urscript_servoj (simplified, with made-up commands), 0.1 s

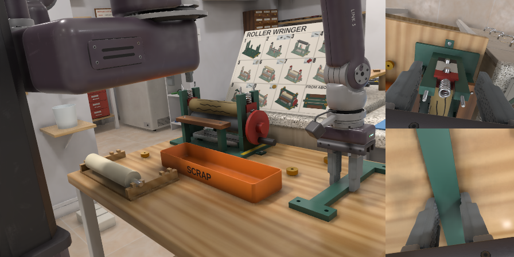R joints 27 55 43 74 1 8 -17, 380 -349 14, 0 0 -100, 18 98 0, 30. L joints 4 68 -21 93 -1 41 -103, 549 227 201, 0 1 -100, 99 -17 0, 70. Torso joints 863. Base. Camera -281 -523 324, 73 63 -26, 63 -77 -10
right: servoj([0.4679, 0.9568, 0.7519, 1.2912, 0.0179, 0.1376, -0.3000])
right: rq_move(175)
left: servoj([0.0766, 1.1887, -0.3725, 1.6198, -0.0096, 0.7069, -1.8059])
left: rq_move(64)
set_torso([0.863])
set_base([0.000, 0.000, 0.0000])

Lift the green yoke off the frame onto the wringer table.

right: servoj([0.4690, 0.9619, 0.7519, 1.2876, 0.0201, 0.1372, -0.2966])
right: rq_move(132)
set_base([0.000, 0.000, 0.0002])
